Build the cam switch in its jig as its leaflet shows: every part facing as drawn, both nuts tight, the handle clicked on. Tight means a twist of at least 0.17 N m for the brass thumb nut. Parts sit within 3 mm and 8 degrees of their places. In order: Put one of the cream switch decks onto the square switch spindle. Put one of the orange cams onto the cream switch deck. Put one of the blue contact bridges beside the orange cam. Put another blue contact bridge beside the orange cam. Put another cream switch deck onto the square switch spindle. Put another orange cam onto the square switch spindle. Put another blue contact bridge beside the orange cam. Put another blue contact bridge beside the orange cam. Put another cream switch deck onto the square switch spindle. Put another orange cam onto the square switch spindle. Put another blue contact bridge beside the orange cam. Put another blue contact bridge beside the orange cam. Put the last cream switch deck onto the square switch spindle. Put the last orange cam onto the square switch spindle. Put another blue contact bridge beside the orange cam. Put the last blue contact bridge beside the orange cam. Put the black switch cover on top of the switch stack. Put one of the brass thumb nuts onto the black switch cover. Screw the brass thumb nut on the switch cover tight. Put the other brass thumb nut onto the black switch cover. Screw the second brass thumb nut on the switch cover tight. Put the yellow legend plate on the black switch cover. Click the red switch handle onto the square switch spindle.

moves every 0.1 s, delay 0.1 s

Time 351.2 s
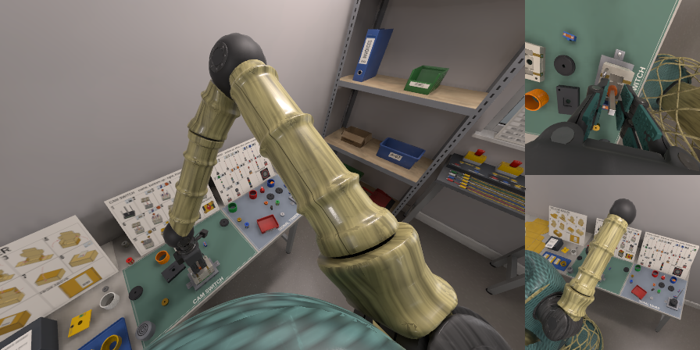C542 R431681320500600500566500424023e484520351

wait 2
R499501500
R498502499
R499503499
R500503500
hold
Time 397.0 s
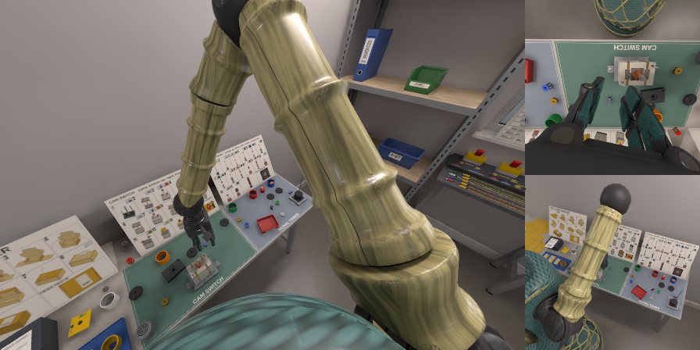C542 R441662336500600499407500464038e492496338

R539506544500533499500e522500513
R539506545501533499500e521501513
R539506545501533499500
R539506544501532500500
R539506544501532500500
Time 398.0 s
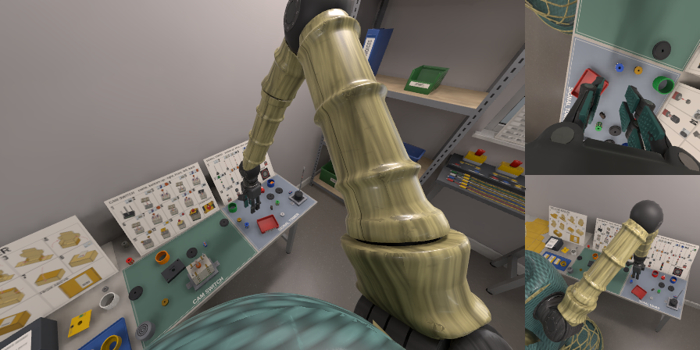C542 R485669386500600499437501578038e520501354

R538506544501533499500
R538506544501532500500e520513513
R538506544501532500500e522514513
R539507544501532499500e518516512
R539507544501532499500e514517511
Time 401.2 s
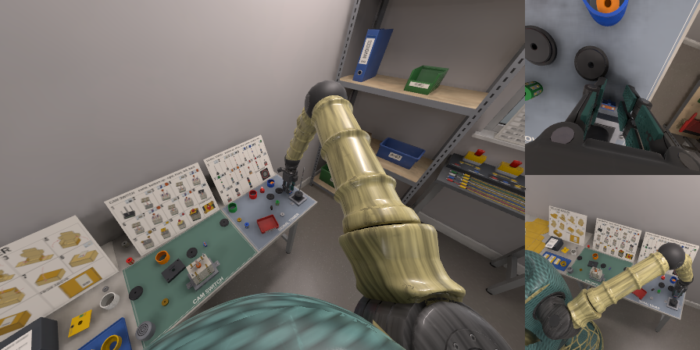C542 R537703445500600500574500567030e542546378

hold
hold
hold
hold
hold
R500490500
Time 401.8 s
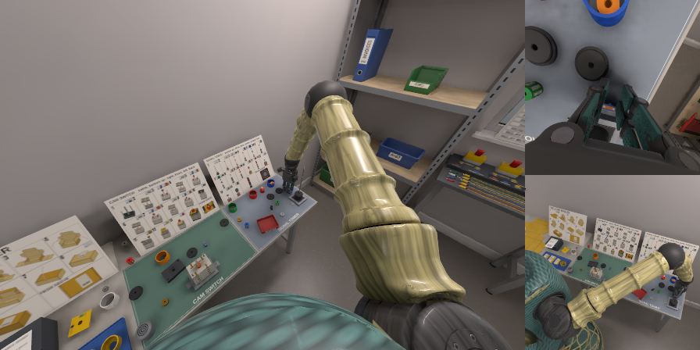C542 R537703445500600499574500567023e542546378

R500478500e503482495
R499462499e503470491
R498452497500498500500e502461487
R492448491500491500500e502456484
R484452483499482499500e503457482
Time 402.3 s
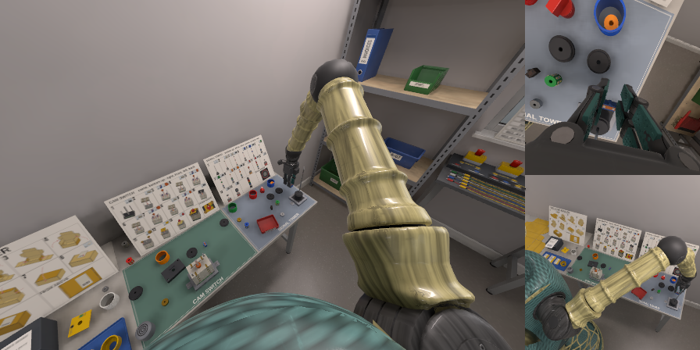C542 R536685444500600501572500569023e543533374

R476464472499470499500e502462482
R469478464499461500500e502470485
R466488460499457500500e501477488
R465493459499456500500e500482490
R465495459499456500500e500486491
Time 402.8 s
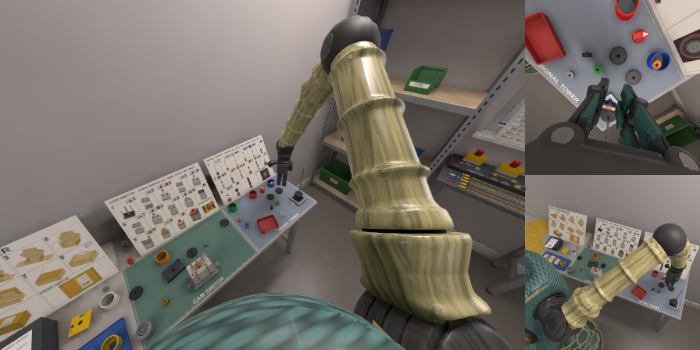C542 R521671426501600501514499599023e544514365

R465495459499456500500
R465495460499456501500
R465495459499457501500
R465495459499457500500e495492495
R465495459499456500500e495493495
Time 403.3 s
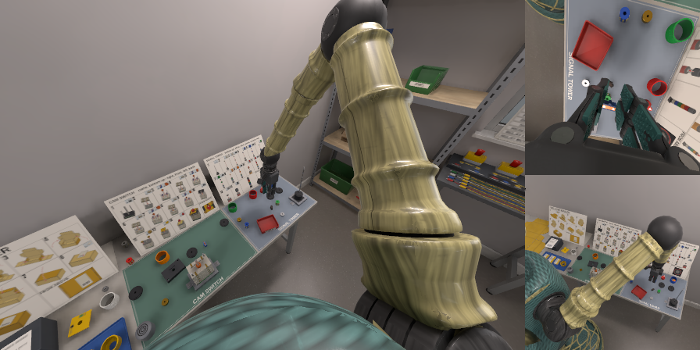C542 R502668404500600501435500576023e540506360

R465495459499456500500e493494496
R466495459499457500500e492495496
R466495459499457501500e490496496
R466496460499457501500e491498497
R466495460499456500500e491500499
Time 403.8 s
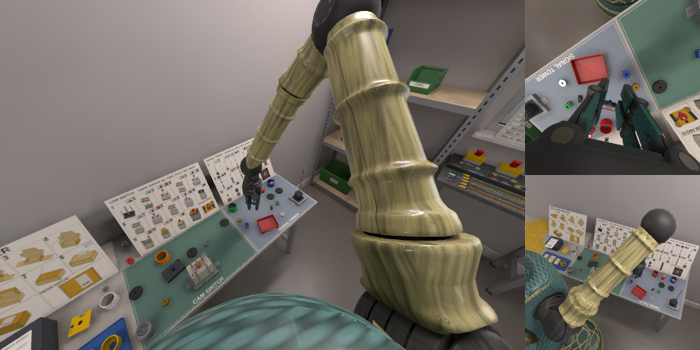C542 R483665381500600500400500501023e534502357

R466495459499457500500e490501500
R465495459500457501500e488502500
R465496459500457501500
R466495459499456501500
R466495460499456500500e487508503
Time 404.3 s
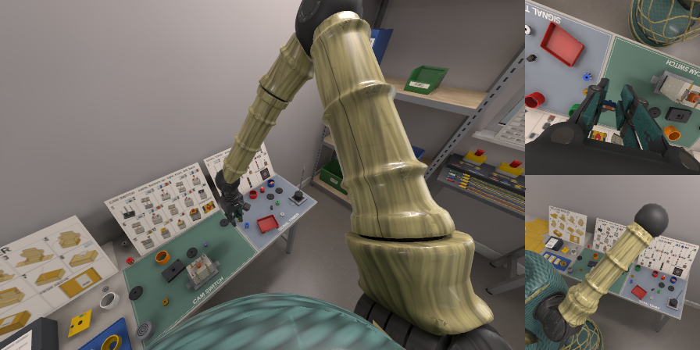C542 R464663359500600501433501426023e526502356

R466496460499457500500e485509503
R466496459499457501500e481509502
R466495459499456501500e480510502
R466495459500456501500e478511501
R468496462500459501500e478512500
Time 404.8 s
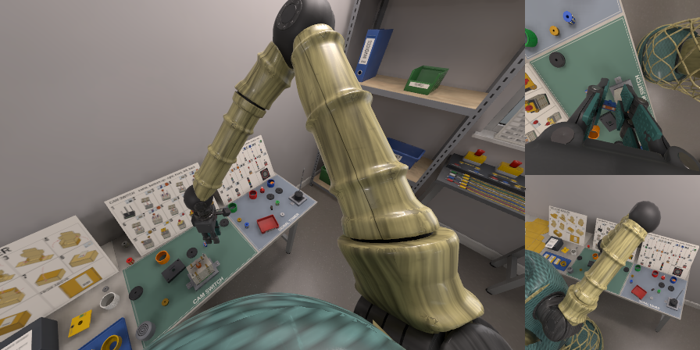C542 R445660336501600500512500401023e516506356

R471497465499463500500e478512500
R476503472499469500500e478514501
R482513479499477501500e477516501
R490524488500487501500e478519502
R497530495
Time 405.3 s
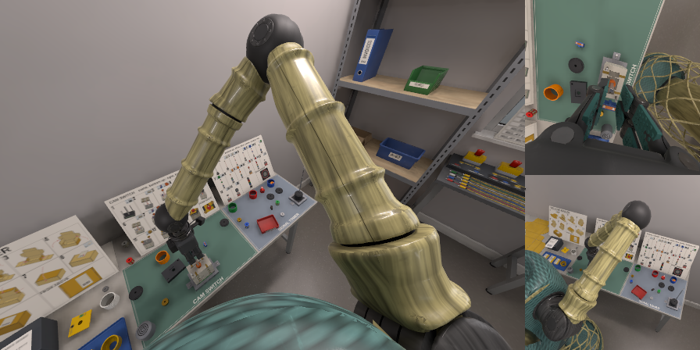C542 R431663321500600500565500424023e503513356

R500526499500499500500
R500518500
R500509500
hold
hold
